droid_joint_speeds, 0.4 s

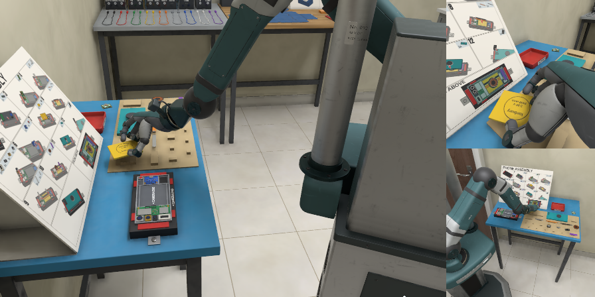R joints -90 44 108 -27 56, 20 648 44, -50 46 -73, 66 75 1, 33, tips 15 12 111, 16 76 107, 6 44 67. Torso joints 600. Base. Camera -661 171 542, 81 26 -53, 32 -95 3

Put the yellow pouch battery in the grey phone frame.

[-0.02, -0.01, 0.02, -0.01, 0.01, 0.82, 0.000, 0.000, 0.000, 0.000, 0.000, 0.000, 0.000, 0.000, 0.000, 0.000, 0.000, 0.000, 0.000]
